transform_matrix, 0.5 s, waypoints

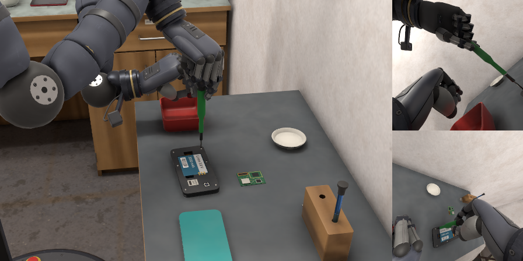R 459 -38 1020, -2 -12 -99, 93 -38 2, 3, tips 15 35 124, 16 59 125, 6 45 63, -10 43 56, -22 42 50. L 460 76 962, 84 25 -49, -51 3 -86, 0, tips 21 -44 80, 18 -48 125, 6 -43 74, -10 -40 67, -22 -39 60. Base. Camera 509 -868 1489, -6 83 -56, 100 7 -1
right matrix: 0.375 0.927 -0.024 0.459 0.919 -0.376 -0.118 -0.038 -0.119 0.023 -0.993 1.020; gripper: 0.003; thumb: 0.015 0.035 0.124; index: 0.016 0.059 0.125; middle: 0.006 0.045 0.063; ring: -0.010 0.043 0.056; little: -0.022 0.042 0.050
left matrix: 0.198 -0.511 0.837 0.460 -0.969 0.028 0.246 0.076 -0.149 -0.859 -0.490 0.962; gripper: 0.000; thumb: 0.021 -0.044 0.080; index: 0.018 -0.048 0.125; middle: 0.006 -0.043 0.074; ring: -0.010 -0.040 0.067; little: -0.022 -0.039 0.060
base: 0.000 0.000 0.000

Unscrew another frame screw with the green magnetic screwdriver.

right matrix: 0.375 0.927 -0.023 0.459 0.919 -0.375 -0.118 -0.038 -0.118 0.023 -0.993 1.017; gripper: 0.000; thumb: 0.017 0.052 0.118; index: 0.019 0.041 0.118; ring: -0.011 0.042 0.056
left matrix: 0.198 -0.511 0.836 0.460 -0.969 0.028 0.246 0.076 -0.149 -0.859 -0.490 0.962; index: 0.017 -0.048 0.124; middle: 0.006 -0.043 0.075
